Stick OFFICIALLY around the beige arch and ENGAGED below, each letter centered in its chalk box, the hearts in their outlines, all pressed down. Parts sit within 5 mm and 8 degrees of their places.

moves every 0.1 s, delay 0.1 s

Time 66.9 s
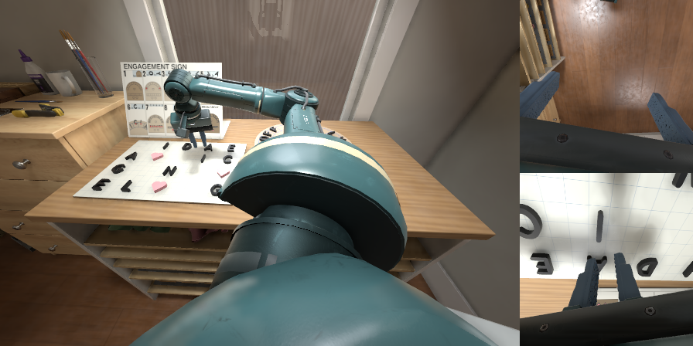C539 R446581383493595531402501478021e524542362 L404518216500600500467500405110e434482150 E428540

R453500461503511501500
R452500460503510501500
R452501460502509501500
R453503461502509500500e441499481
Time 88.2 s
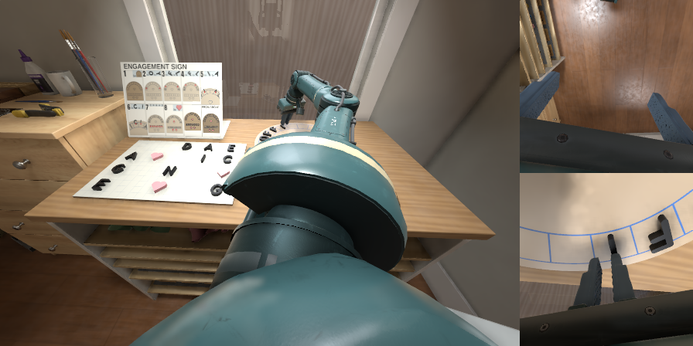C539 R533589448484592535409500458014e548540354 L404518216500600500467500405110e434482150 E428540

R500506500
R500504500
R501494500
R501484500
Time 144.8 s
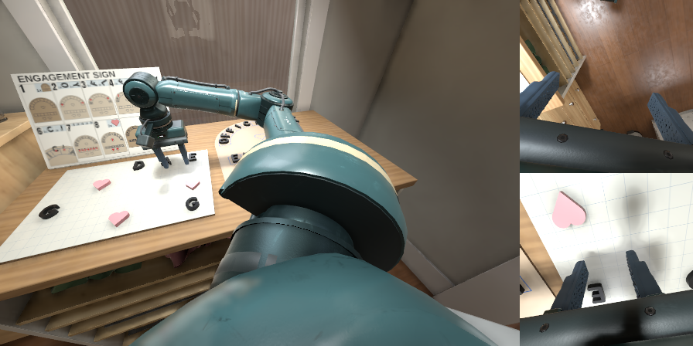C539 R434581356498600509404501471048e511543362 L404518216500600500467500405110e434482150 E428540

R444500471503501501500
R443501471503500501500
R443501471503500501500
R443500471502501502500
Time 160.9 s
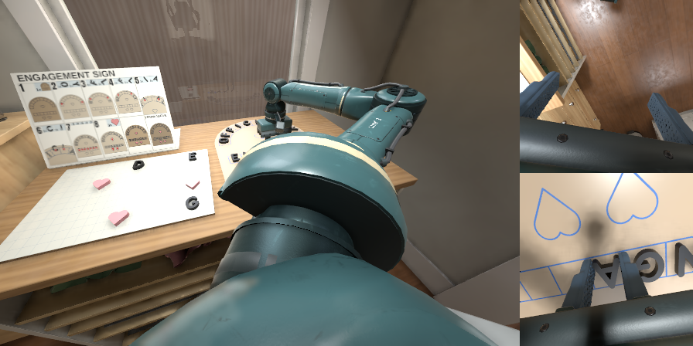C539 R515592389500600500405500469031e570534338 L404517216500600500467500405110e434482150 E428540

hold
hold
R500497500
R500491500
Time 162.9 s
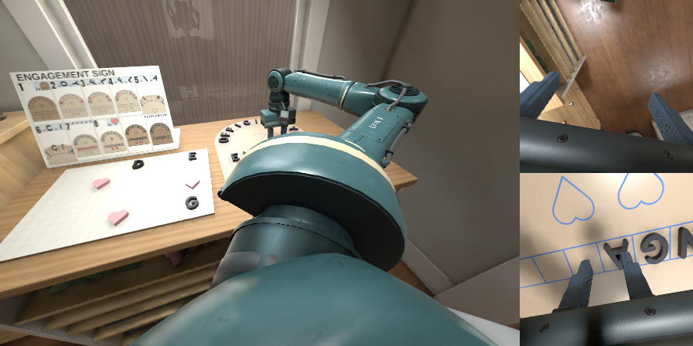C539 R518585392500600500405500469036e570534338 L404517216500600500467500405110e434482150 E428540

R486490485
R476487474
R468488465500500499500
R461493458500501499500e492502509
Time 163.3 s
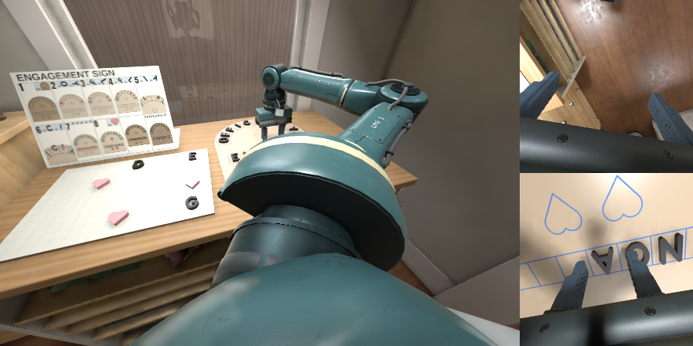C539 R512582386500600500405500469048e569533338 L404517216500600500467500405110e434482150 E428540

R457498454e486505514
R455501452500501500500e482503517
R455501451e474503521
R455500451499501501500e467506524
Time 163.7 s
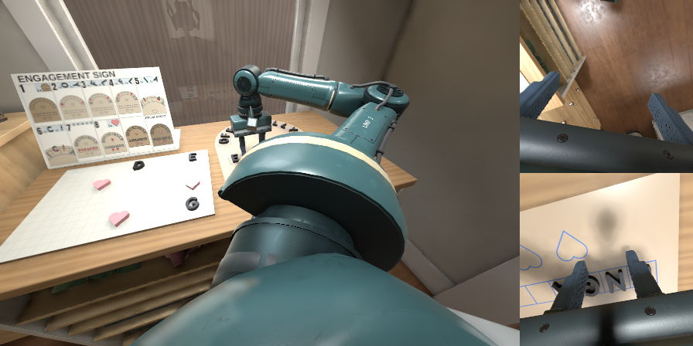C539 R493581366501600501404501470048e564535344 L404518216500600500467500405110e434482150 E428540

R454500451499502501500e457509527
R454502451
R455504452500501501500
R460508457
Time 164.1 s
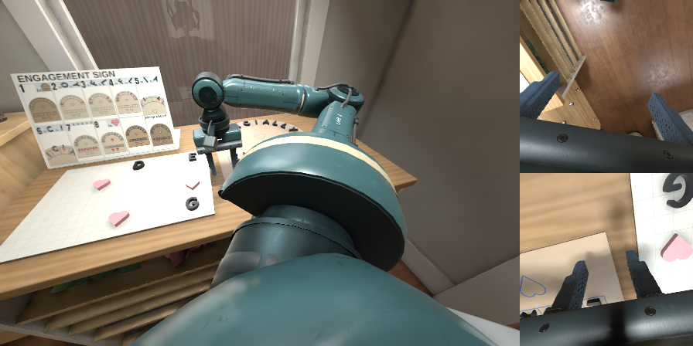C539 R473581345501600500404501472048e546538355 L404518216500600500467500405110e434482150 E428540

R466511463
R474511473
R483509482
R491505491
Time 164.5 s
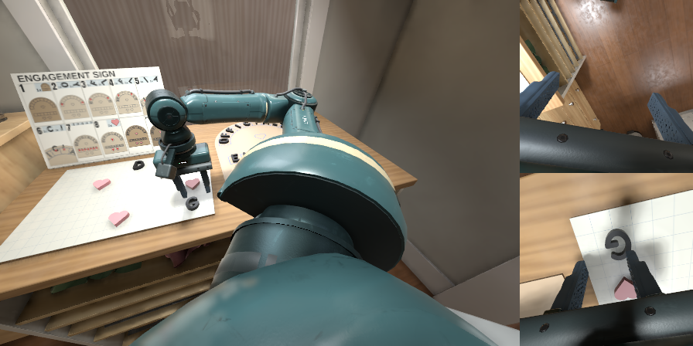C539 R459584330501600500404501473048e524542362 L404518216500600500467500405110e434482150 E428540

hold
hold
hold
R500504499
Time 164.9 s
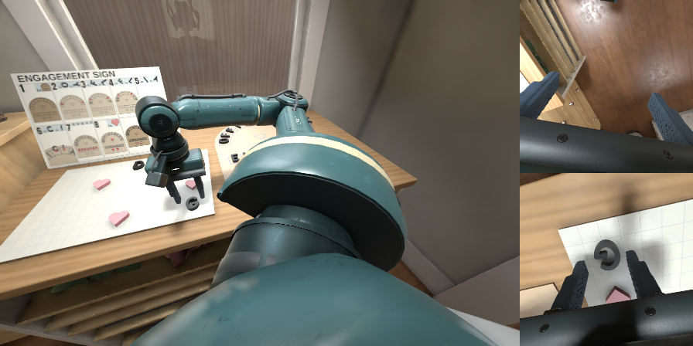C539 R456586327500600500404500473048e520543362 L404518216500600500467500405110e434482150 E428540

R499509498500500501500
R499512499
R500512500
R500507500
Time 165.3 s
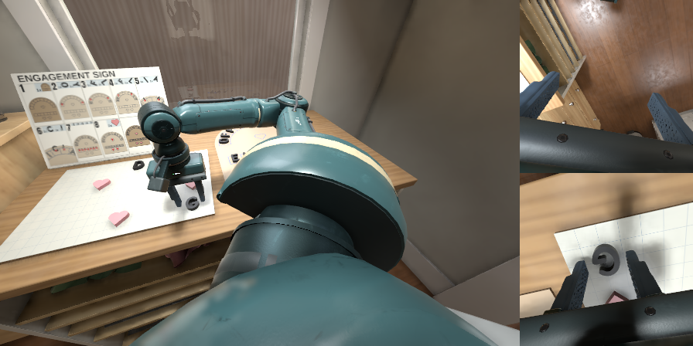C539 R455589326500600500404500473048e521544362 L404518216500600500467500405110e434482150 E428540

hold
hold
R500500500500500500460
R500500500500500500460
R500500500500500500460
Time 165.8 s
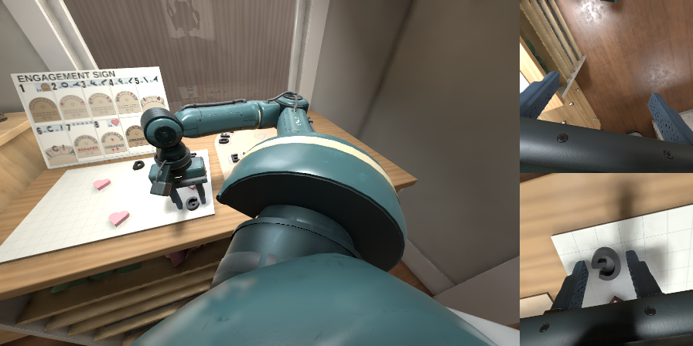C539 R455591326500600500404499473048e521544362 L404518216500600500467500405110e434482150 E428540

R500500500500500500461
R500500500
hold
R500499500
R501493501
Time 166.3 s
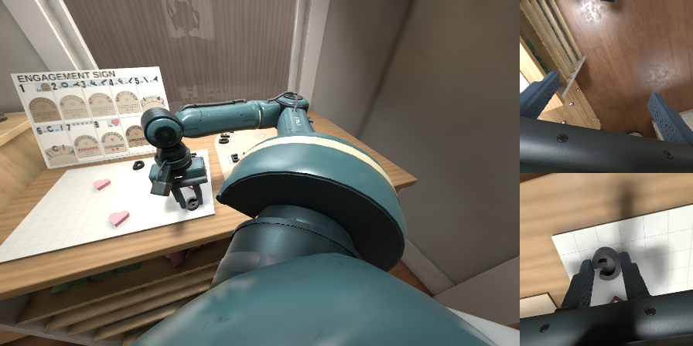C539 R456591326500600500404500473033e521544362 L404518216500600500467500405110e434482150 E428540

R504486504
R512479513501500499500
R522476523
R534482535
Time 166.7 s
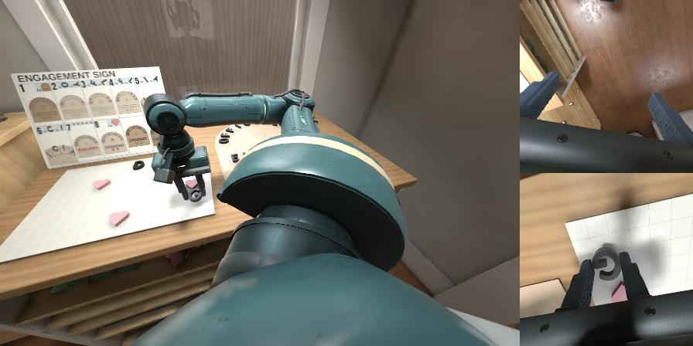C539 R459584330500600500404500473033e524542362 L404518216500600500467500405110e434482150 E428540

R543491544499499499500
R547497547e563489475
R548499548500499499500e555492472
R547499548e548495471
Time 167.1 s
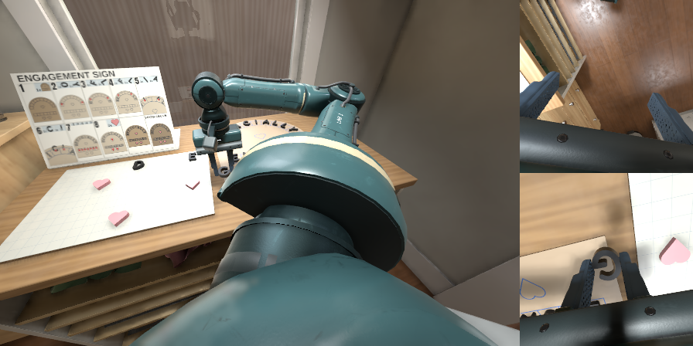C539 R478580349500600499404500472033e549537354 L404518216500600500467500405110e434482150 E428540

R547500549500499500500
R547500549
R547500549500499499500
R547501548501498499500e514500486
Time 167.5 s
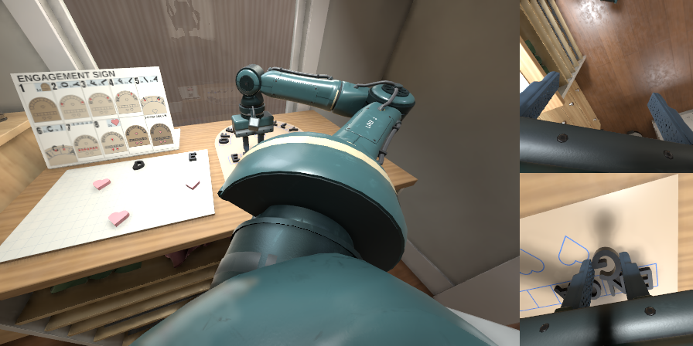C539 R499580370499600499404499471033e566534341 L404518216500600500467500405110e434482150 E428540

R546504548e510502490
R541509543500499500500e506502494
R535513537
R525513528
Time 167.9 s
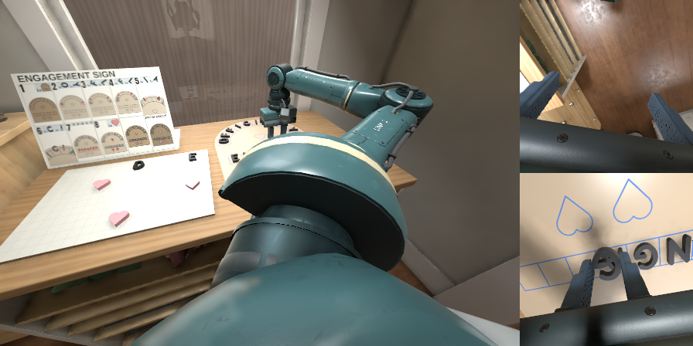C539 R519583389499600499405499469033e571534336 L404518216500600500467500405110e434482150 E428540

R516511519
R507506509
R502502503
hold
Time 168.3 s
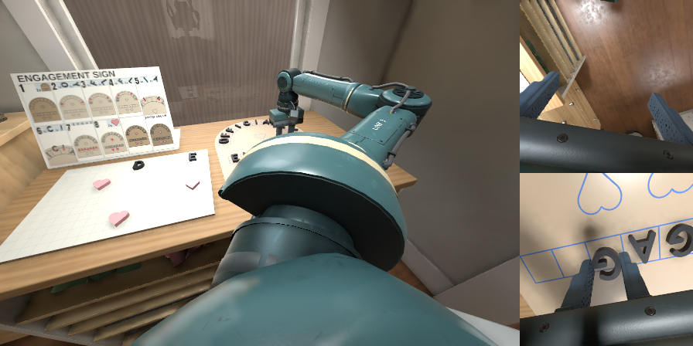C539 R525587396500600500405500469033e571535337 L404518216500600500467500405110e434482150 E428540

hold
hold
hold
R499500500
hold
R499500500
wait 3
R501507500
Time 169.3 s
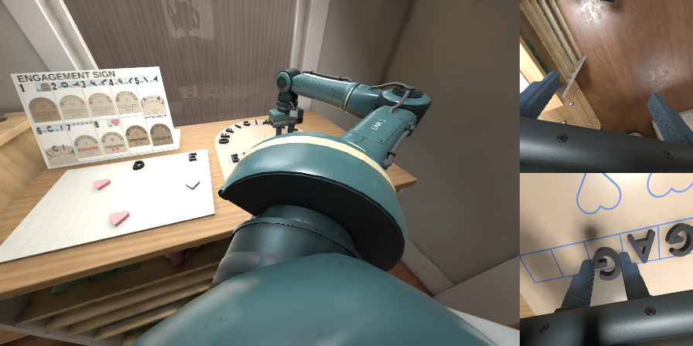C539 R525587396500600500405500469033e571535337 L404518216500600500467500405110e434482150 E428540

R501514500499501500500
R501514500
R500511500
hold
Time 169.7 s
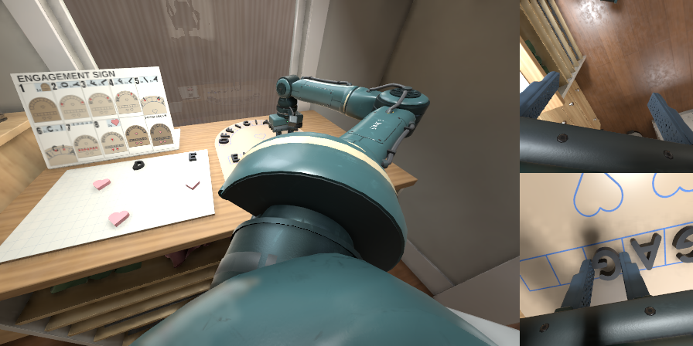C539 R525592396500600499405500470033e571535337 L404518216500600500467500405110e434482150 E428540

hold
hold
R500502500500500500510
R500502500500500500506
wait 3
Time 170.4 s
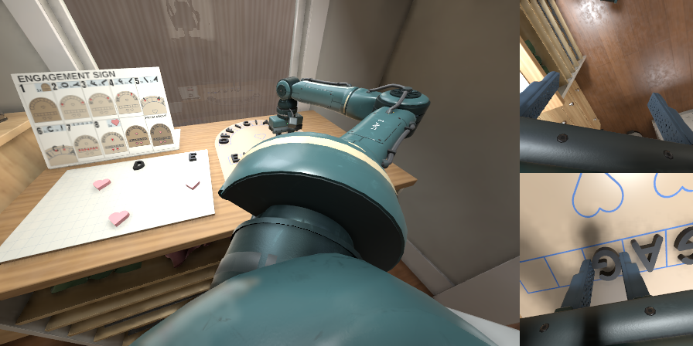C539 R525592396500600500405500470033e571535337 L404518216500600500467500405110e434482150 E428540

hold
R500500500
hold
R500496500
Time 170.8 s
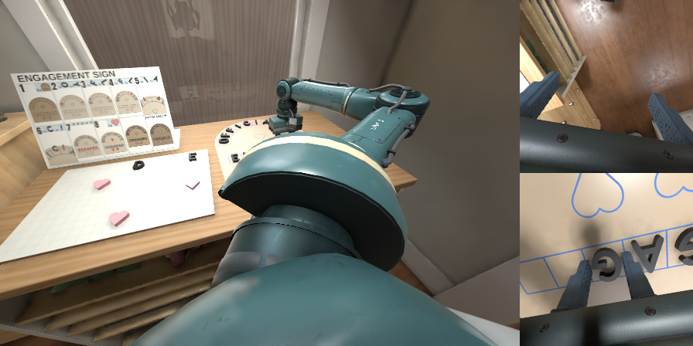C539 R525593396500600500405500470039e571535337 L404518216500600500467500405110e434482150 E428540

R500491500
R503490501
R507495502
R508500503
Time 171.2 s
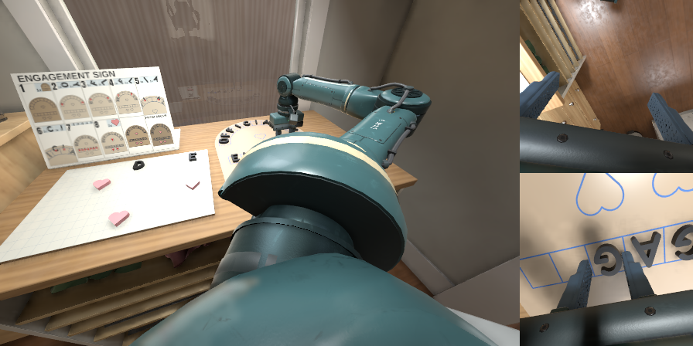C539 R526590396500600500405500470039e571535337 L404518216500600500467500405110e434482150 E428540

R505502502
R501504501
R500507500
R500507500
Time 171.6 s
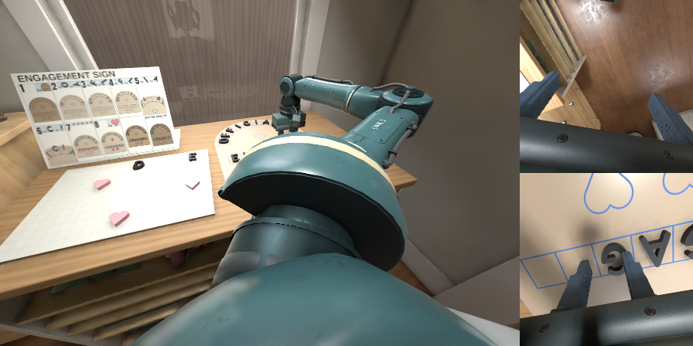C539 R528591397500600500405500470039e572535336 L404518216500600500467500405110e434482150 E428540

hold
R500499500
R500488500e499500501
R500483499e500501500
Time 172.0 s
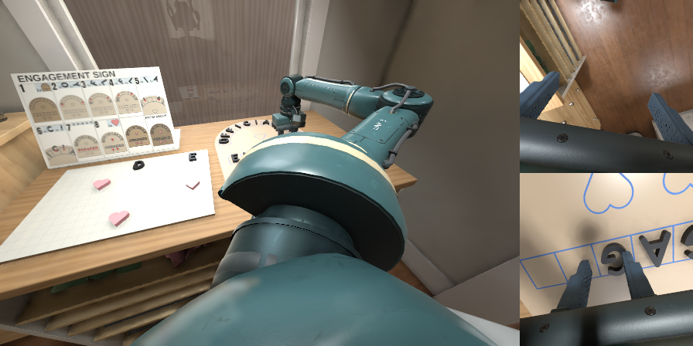C539 R528590397500600500405499470039e572534336 L404518216500600500467500405110e434482149 E428540

R500489499
hold
hold
hold
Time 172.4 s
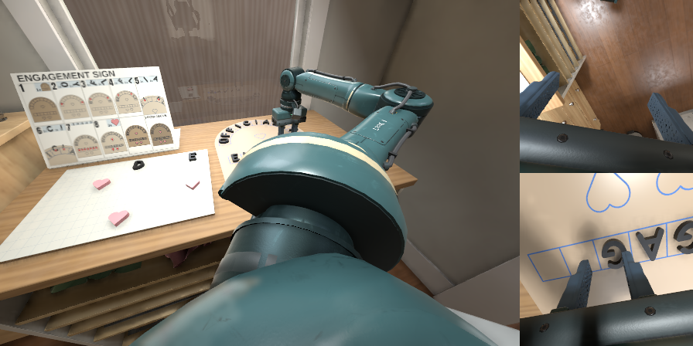C539 R528586397500600500405500470039e572535336 L404517216500600500467500405110e434482150 E428540

R491495498
R480489497
R466487494
R454488491500501499500
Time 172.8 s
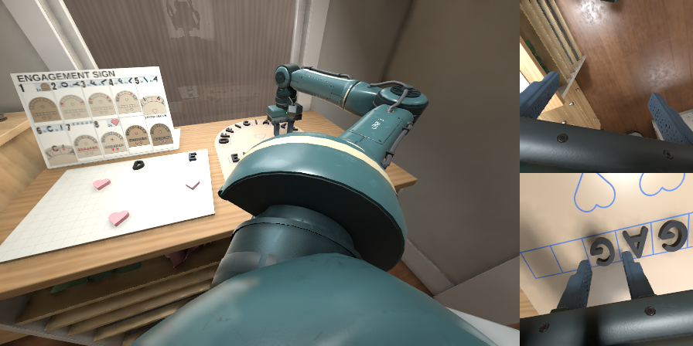C539 R522583396500600500405500470039e570534338 L404517216500600500467500405110e434482150 E428540

R443493489
R437498488501501500500
R435501488
R436501488
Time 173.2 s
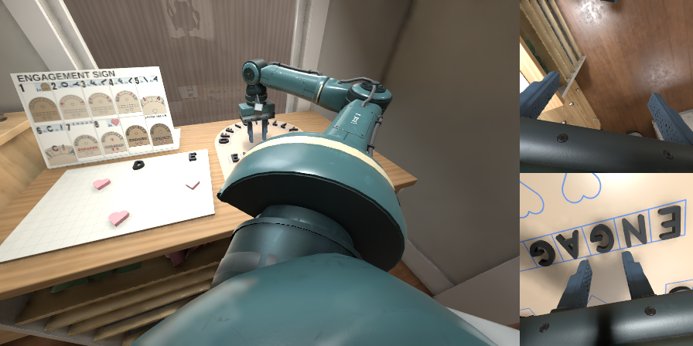C539 R497580391501600500404501471039e559535347 L404517216500600500467500405110e434482150 E428540

R436501488500501500500
R435500488500502501500
R435501488
R436504488
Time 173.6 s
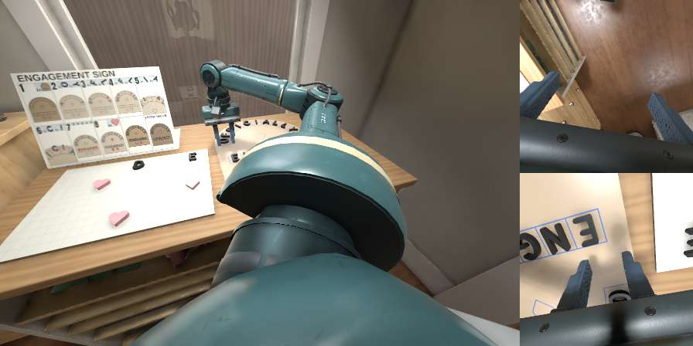C539 R472580387501600500404501473039e539539358 L404517216500600500467500405110e434482150 E428540

R443508489e449509509
R451511491e457505504
R464510493501501501500
R476509495
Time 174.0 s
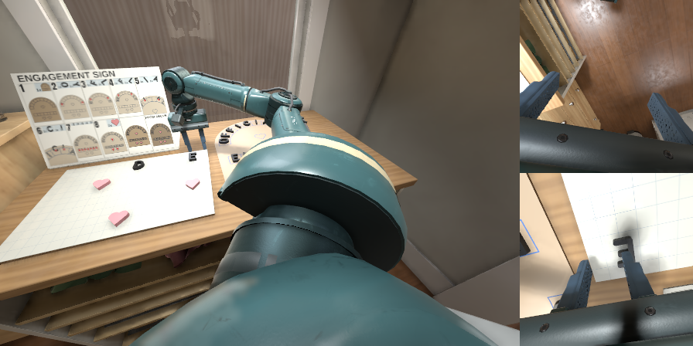C539 R445584382501600500404500473039e517543362 L404518216500600500467500405110e434482150 E428540

R488505498
hold
hold
hold
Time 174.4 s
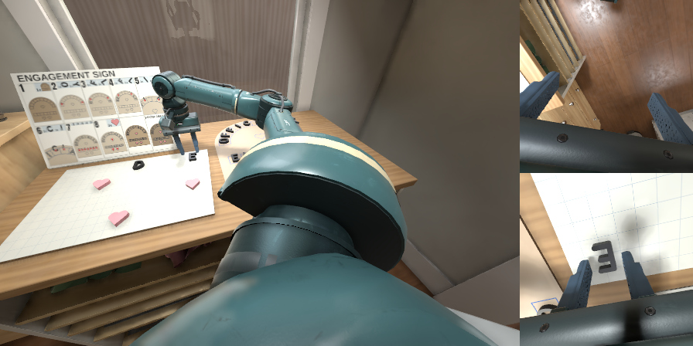C539 R440586381500600500404500474039e511544362 L404518216500600500467500405110e434482150 E428540

hold
hold
R501500500
hold
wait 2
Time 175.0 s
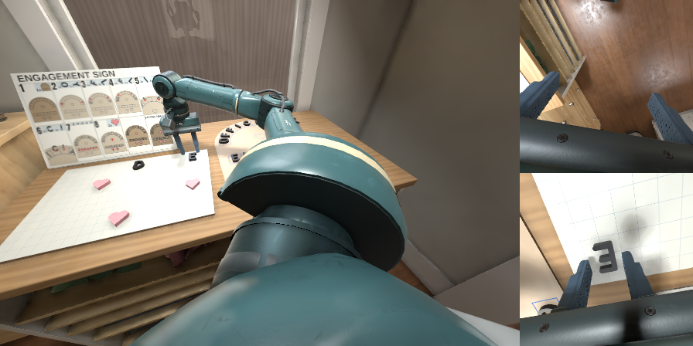C539 R440586381500600500404500474039e511544362 L404518216500600500467500405110e434482150 E428540

R500505502
R499509503
R499512502
R500512500
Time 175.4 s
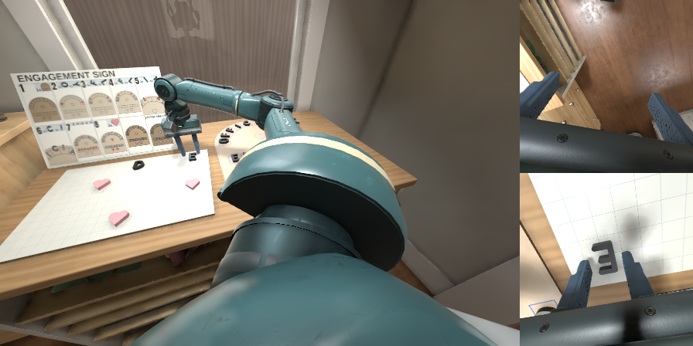C539 R440588382500600500403500474039e511545362 L404518216500600500467500405110e434482150 E428540

R500508500
hold
hold
hold
R500500500500500500462
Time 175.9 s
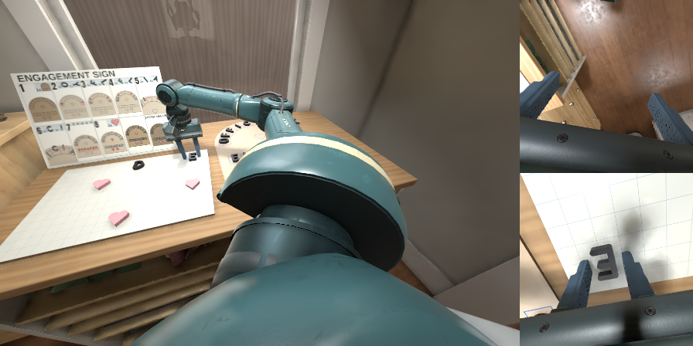C539 R440591382500600500404500474039e512545362 L404518216500600500467500405110e434482150 E428540

hold
hold
hold
hold
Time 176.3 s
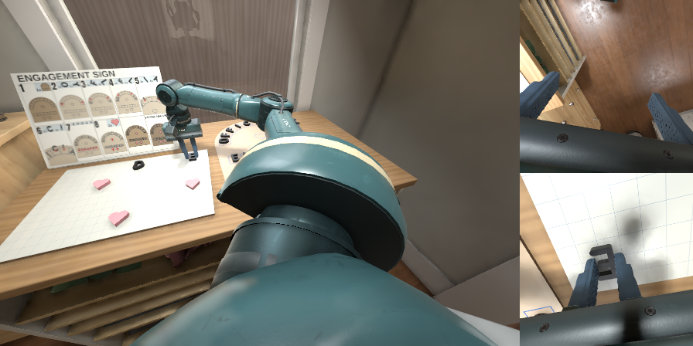C539 R440591382500600500404500474022e512545362 L404518216500600500467500405110e434482150 E428540

hold
R501496500
R503489500
R511482502
R523476505
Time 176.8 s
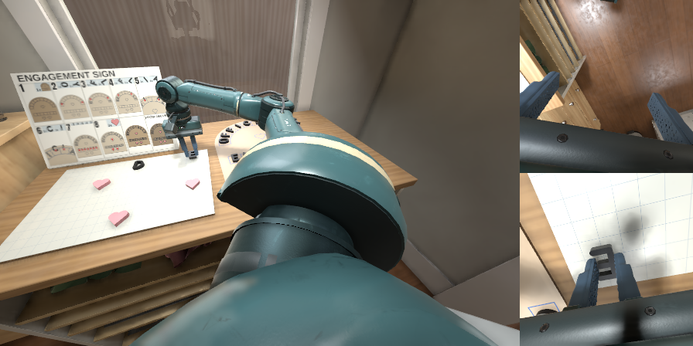C539 R441589382500600500404500474021e512545362 L404518216500600500467500405110e434482150 E428540

R539477508499499499500
R554486511
R563495513500499500500
R567498514500499500500
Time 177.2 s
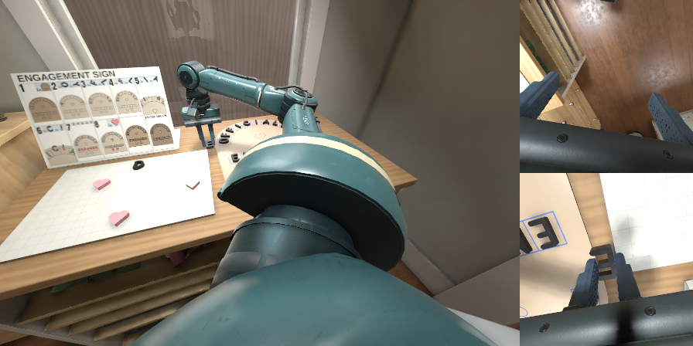C539 R460580386500600500404500473021e526542362 L404518216500600500467500405110e434482150 E428540

R567499513499499500500
R566500513499499499500e549490479
R566500513499498499500e544494477
R566499514
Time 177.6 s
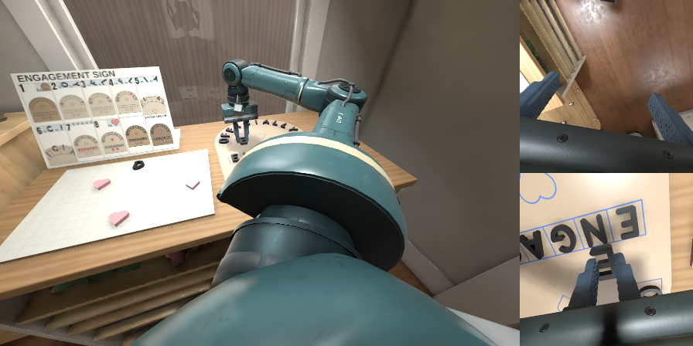C539 R490580391500600500404500471021e550536353 L404518216500600500467500405110e434482150 E428540

R566500513500499500500
R566502513
R562506513500499499500
R554512511e518502483
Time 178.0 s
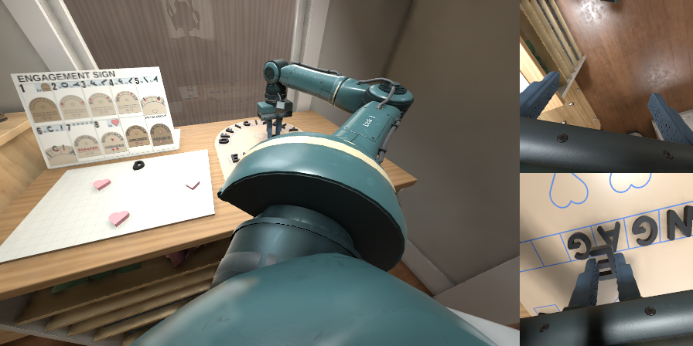C539 R519581397500600500405500469021e566534342 L404518216500600500467500405110e434482150 E428540

R542514509
R530512506500500500500
R518508503
R507503502
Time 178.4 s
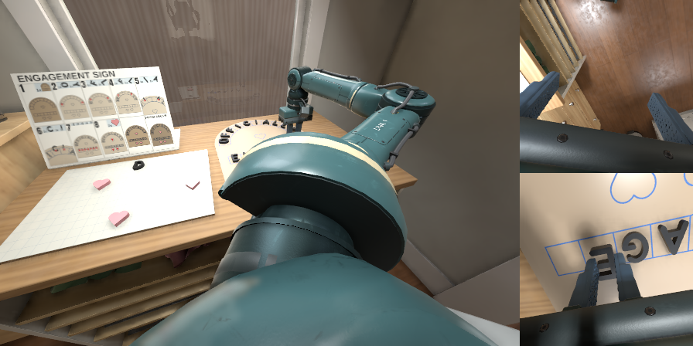C539 R535586400500600499405500469021e572534336 L404518216500600500467500405110e434482150 E428540

hold
hold
hold
hold
R500508499
